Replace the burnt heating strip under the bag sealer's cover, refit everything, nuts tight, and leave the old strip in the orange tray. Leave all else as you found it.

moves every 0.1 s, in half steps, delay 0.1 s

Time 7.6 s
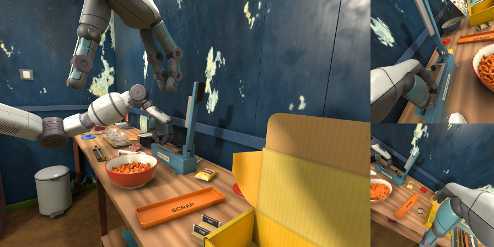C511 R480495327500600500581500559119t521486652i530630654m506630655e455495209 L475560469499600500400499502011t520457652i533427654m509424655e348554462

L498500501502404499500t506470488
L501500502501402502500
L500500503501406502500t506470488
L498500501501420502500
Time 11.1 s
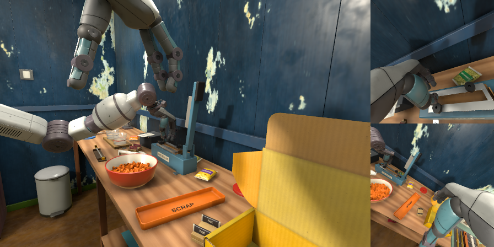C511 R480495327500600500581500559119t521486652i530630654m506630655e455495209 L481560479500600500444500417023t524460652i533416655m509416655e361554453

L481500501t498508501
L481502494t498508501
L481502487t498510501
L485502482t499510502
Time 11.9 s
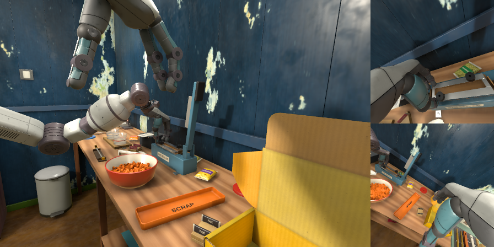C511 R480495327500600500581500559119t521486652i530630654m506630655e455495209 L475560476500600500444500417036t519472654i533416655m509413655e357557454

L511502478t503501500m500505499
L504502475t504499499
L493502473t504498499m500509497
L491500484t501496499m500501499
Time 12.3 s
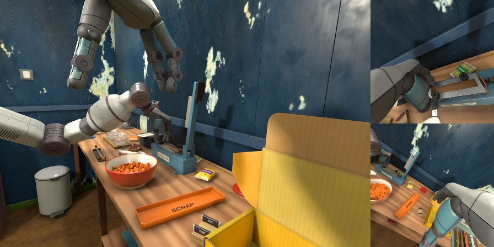C511 R480495327500600500581500559119t521486652i530630654m506630655e455495209 L476560471500600500444500417035t522472653i533416655m509417655e358559452

L497500495m500499500
Lt499497500
hold
hold
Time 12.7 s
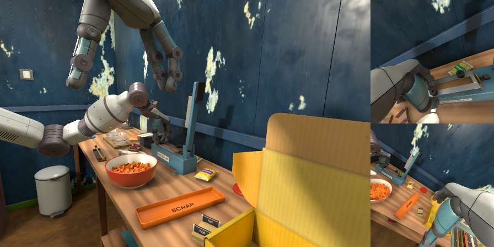C511 R480495327500600500581500559119t521486652i530630654m506630655e455495209 L475560470500600500444500417031t522468653i533416655m509417654e358559452

L507498510e503490508
L514498517500502500500
L520498511500514500500
L524500500500528500500
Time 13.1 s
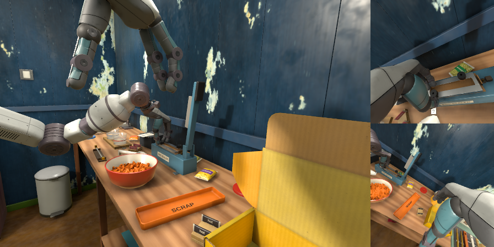C511 R480495327500600500581500559119t521486652i530630654m506630655e455495209 L477560472500600500443500418034t521471653i533416655m509417654e359557453

L527500496500536497500t501495500
L526500499500538497500t501492499
L523502506499536498500t501491499
L521502512500536500500t500489498
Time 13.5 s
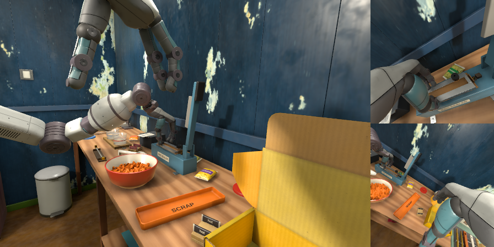C511 R480495327500600500581500559119t521486652i530630654m506630655e455495209 L482560470500600500424500435037t523474654i533416655m509417654e359555455

L516502516500538500500t498489498
L510500518500538497500t495492499
L501500519500538497500
L493500517499538498500t493499500
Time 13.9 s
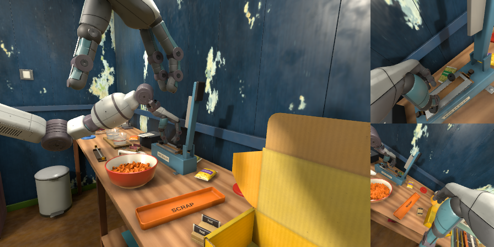C511 R480495327500600500581500559119t521486652i530630654m506630655e455495209 L485560473500600501409500458024t524462652i533416655m509417654e358553457

L488500511499538498500t495503500
L485502506499536498500t497505500e478492518
L481502501500536500500t498507501
L479502495500538500500t500508501
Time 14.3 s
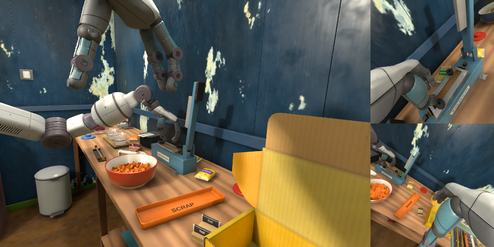C511 R480495327500600500581500559119t521486652i530630654m506630655e455495209 L483560475500600501401500483023t518460652i533416655m509417654e354551461

L479502488499538498500t501509502
L480500482497536500500t503508502
L483500475498536501500t504507502
L487502475500536500500t505504501
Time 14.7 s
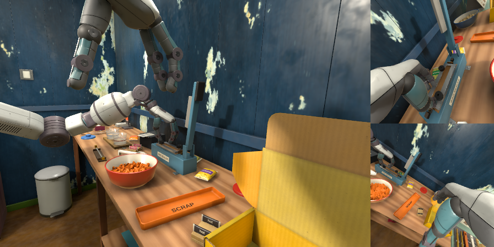C511 R480495327500600500581500559119t521486652i530630654m506630655e455495209 L479560472500600500401500511032t517469653i533416655m509417654e352550462

L493502473500536500500t505501500
L498500472498536501500t505499500
L502498472498536501500t504498500
L509498474498536501500t502496499
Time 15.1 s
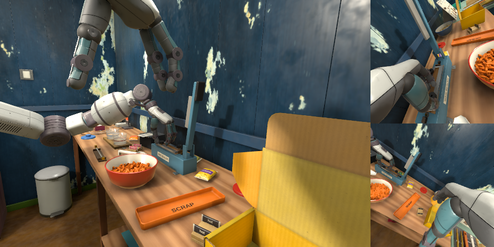C511 R480495327500600500581500559119t521486652i530630654m506630655e455495209 L477560466500600500407500537036t522473654i533416655m509417654e354549461

L511498478500536500500t501495499
L515500482500536500500t500494499
L518500485500536500500t498494499
L524500486500536500500t496494499
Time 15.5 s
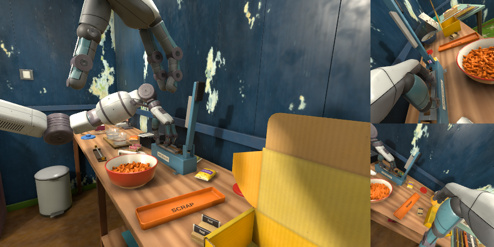C511 R480495327500600500581500559119t521486652i530630654m506630655e455495209 L480560461500600500421500561033t526470654i533416655m509417654e361545459

L525500494500536500500
L522500507500536500500t496498500
L513500518500536500500t499501500
L503500525500536500500t500502500
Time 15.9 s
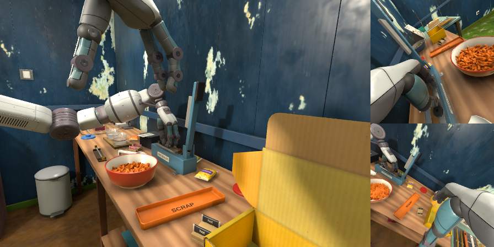C511 R480495327500600500581500559119t521486652i530630654m506630655e455495209 L484560461501600500440501580028t521465653i533416655m509417654e371537456

L495498528500536500500
L486500529501536502500
L476500524501536502500t500502501
L468500520501536502500
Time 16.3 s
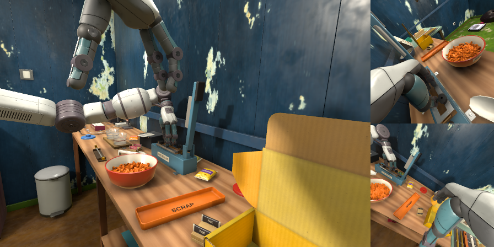C511 R480495327500600500581500559119t521486652i530630654m506630655e455495209 L483560467500600499464501593029t521467653i533416655m509417654e378528454

L463500514501536502500
L464500508500534500500
L476500507500522500500
L490498507
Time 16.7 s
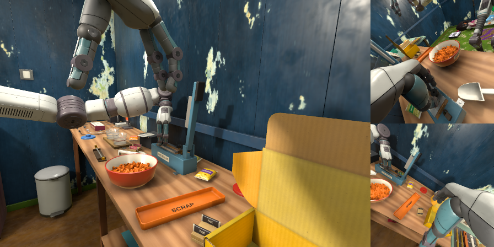C511 R480495327500600500581500559119t521486652i530630654m506630655e455495209 L475560470501600499488501599031t521468654i533416655m509417654e378526455

L500500503501500502500
hold
hold
hold
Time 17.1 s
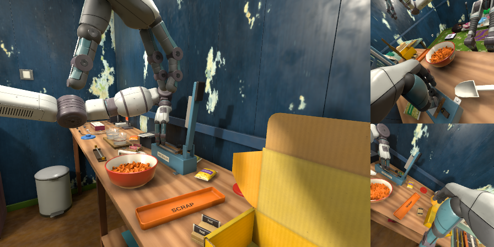C511 R480495327500600500581500559119t521486652i530630654m506630655e455495209 L475560470500600500489500599031t521468654i533416655m509417654e378526455

Lt500497500i500503500m500501501
Lt500493500i500507500m500504501
Lt500490500i500510500m500508500
Lt500494500m500510500
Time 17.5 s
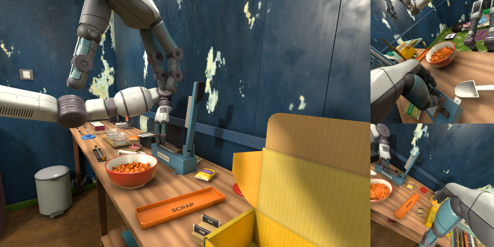C511 R480495327500600500581500559119t521486652i530630654m506630655e455495209 L475560470500600500489500599020t521462654i534423655m509421655e378526455

Lt500499499i500507499m500506499
L500500500t500494498i500503499m500502499
Lt501485496i499505498m500505497
Lt502478493i498508497m500508496
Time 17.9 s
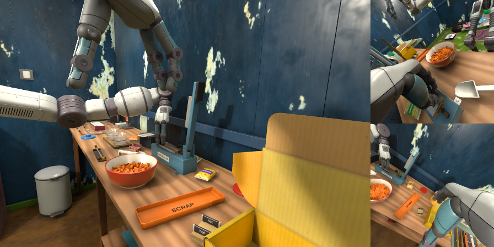C511 R480495327500600500581500559119t521486652i530630654m506630655e455495209 L475560470500600500489500599015t521461653i534427655m509424655e378526455

Lt502477493i498509497m499510496
Lt502484496i499506498m499507497
L499498498500496500500t501485496
L500498500500474500500
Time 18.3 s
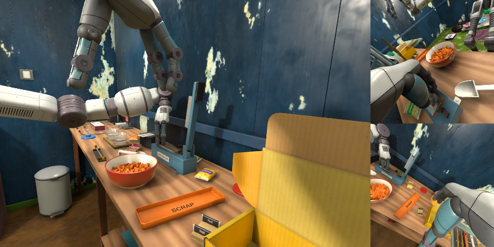C511 R480495327500600500581500559119t521486652i530630654m506630655e455495209 L475560470500600500488500599013t521460653i534427655m508424655e378526455

L500500500500446500500e445548529
L499500498500420500500
L497498500500404500500t501483494i499508497m500508496
L498498501499398498500t501481494i498509497m500509496
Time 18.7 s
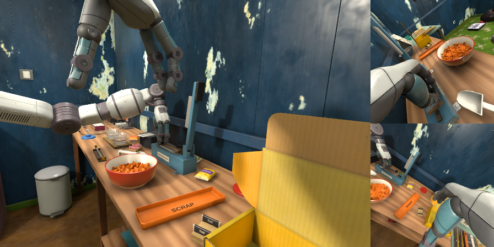C511 R480495327500600500581500559119t521486652i530630654m506630655e455495209 L475560470499600501439499580013t522459653i534427655m508423655e363539461

L500500500499398498500t501480493i498510496m500510495e423578508
L500498500499398498500e442580487
L498498501499396498500
L500498500502398499500
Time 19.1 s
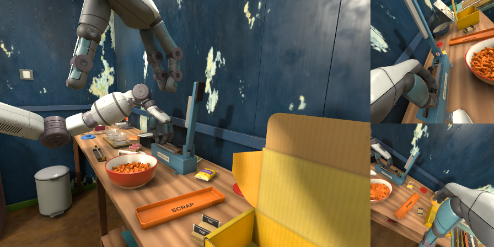C511 R480495327500600500581500559119t521486652i530630654m506630655e455495209 L475560470499600500401499516012t522458653i534427654m509423654e351554461

L500500500502398499500
L501498502500396500500
L501498502501396502500
L500496503503406500500e542502473
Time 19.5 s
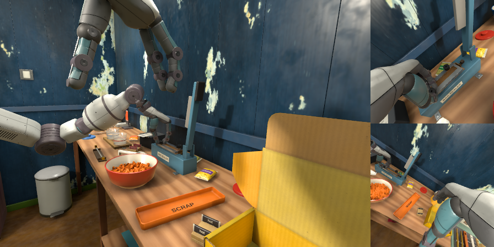C511 R480495327500600500581500559119t521486652i530630654m506630655e455495209 L475560469500600499417499444012t523458653i534426654m509424654e353560455

L500496503503424500500
L500494503503452500500
L498492504501480502500
L498492504
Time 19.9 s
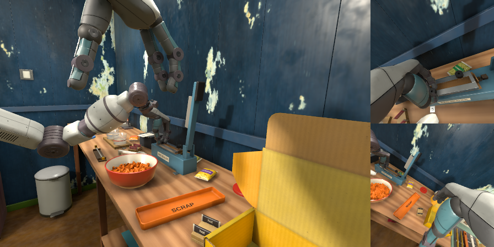C511 R480495327500600500581500559119t521486652i530630654m506630655e455495209 L475560469501600500445500417013t523458653i534427654m509424654e359560451

L498492504501500502500
hold
hold
L496496505t499487496i498507498m500506498
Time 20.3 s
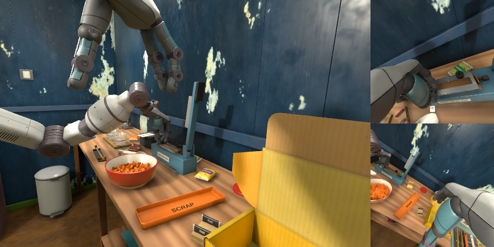C511 R480495327500600500581500559119t521486652i530630654m506630655e455495209 L475560469500600500445500417013t523459653i534426655m509424654e359559451

L496498505t500497499i500502499m500501499
Lt500501500i500499500m500499500
L498500504500506500500
L497500502500528500500t499500500i500499500m500499500
L497500502500554500500t499500500m500499500e461494532
L497500502500580500500t499503500i500496500m500496500
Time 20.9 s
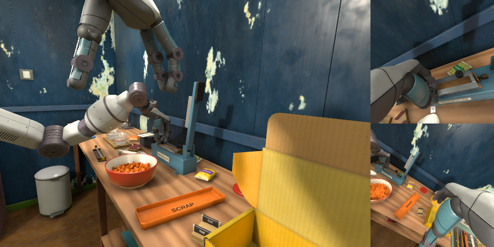C511 R480495327500600500581500559119t521486652i530630654m506630655e455495209 L475560470500600500435500424017t524461653i535424655m509423654e355559454

L497500502499600498500t498508499i499492499m500493500
L498500501497606500500i499492499
L500500500497606500500t498504500i499494500m500498501
L502500499496604498500i500499500
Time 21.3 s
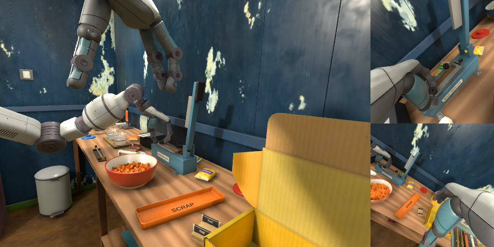C511 R480495327500600500581500559119t521486652i530630654m506630655e455495209 L474560470499600501401499484032t522468653i534416654m509416654e349554461

L501498502496604498500
L501498502498604497500t500499500i500502500
L501498502498604497500
L503500500497604500500
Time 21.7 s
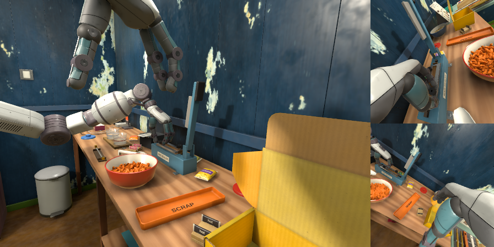C511 R480495327500600500581500559119t521486652i530630654m506630655e455495209 L474560470500600502417499556031t521468653i534416654m509417655e357545462

L504500499497606500500
L503498498497596500500
L503496498498580501500
L502496499500550500500
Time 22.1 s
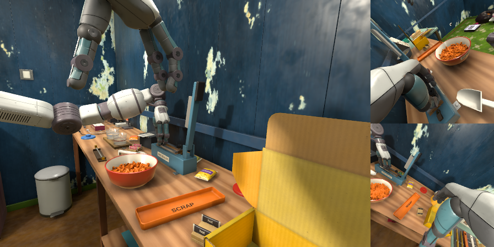C511 R480495327500600500581500559119t521486652i530630654m506630655e456495209 L475560470500600500474500596031t521468653i534417654m509417655e375528457

L500498497500522500500
hold
hold
hold
